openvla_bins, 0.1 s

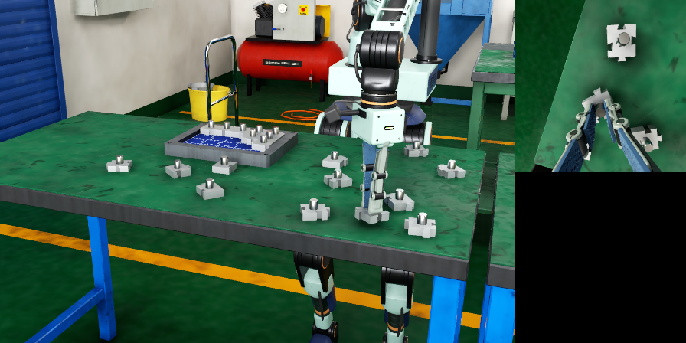R 216 53 1151, 0 95 33, -26 -31 91, 17. Base. Camera 480, 0 -94 -33

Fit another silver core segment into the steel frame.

122 111 134 129 123 127 0 128 128 128
